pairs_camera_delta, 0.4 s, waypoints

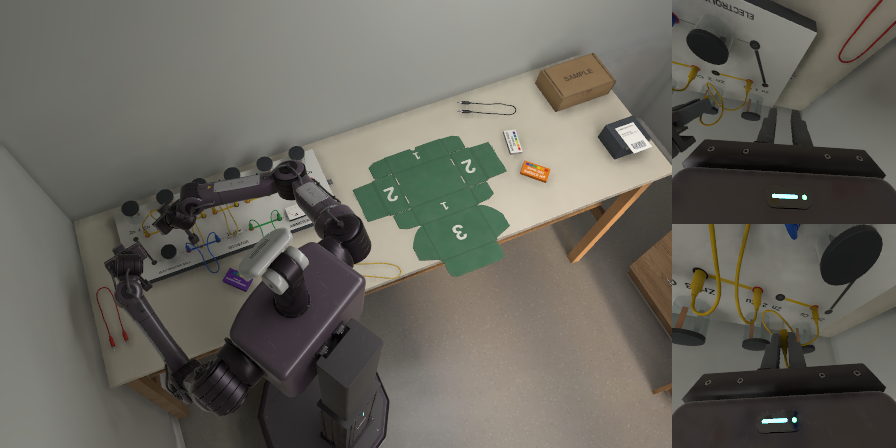R -549 -21 1846, -50 -1 87, -62 70 -35, 11. L -642 92 1748, -39 -11 92, -80 54 -27, 20. Base. Camera 2612, 0 -45 -89

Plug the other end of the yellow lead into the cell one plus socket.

R: position x=+1 y=+15 z=+30 rotation rx=+0.0 ry=-0.5 rz=-0.5 grip=-11 | L: position x=+0 y=+0 z=+1 rotation rx=-0.4 ry=+0.3 rz=+0.3 | base forward=+0 left=+0 turn_left=+0.0
